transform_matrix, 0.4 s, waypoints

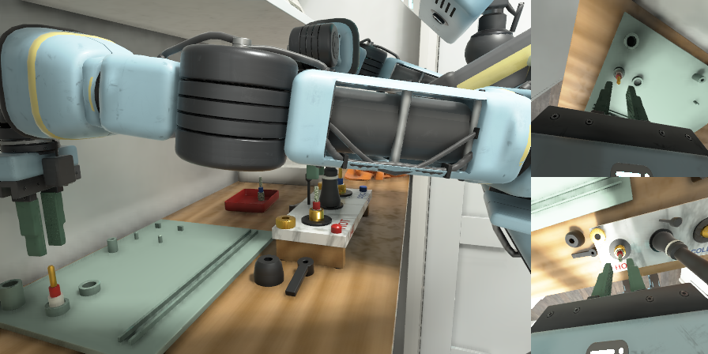R 389 102 158, 0 -1 -100, 6 -100 1, 26. L 647 436 111, -1 1 -100, 31 -95 -1, 26. Base. Camera 179 714 287, 44 -87 -21, -89 -44 -3
right matrix: 0.998 0.058 -0.002 0.389 0.058 -0.998 -0.006 0.102 -0.002 0.006 -1.000 0.158; gripper: 0.026
left matrix: 0.952 0.308 -0.006 0.647 0.308 -0.951 0.010 0.436 -0.002 -0.011 -1.000 0.111; gripper: 0.026
base: 0.000 0.000 0.000

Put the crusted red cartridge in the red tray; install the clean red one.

right matrix: 0.998 0.059 -0.002 0.388 0.059 -0.998 -0.006 0.101 -0.003 0.006 -1.000 0.113
left matrix: 0.952 0.308 -0.006 0.645 0.308 -0.951 0.009 0.437 -0.002 -0.011 -1.000 0.066
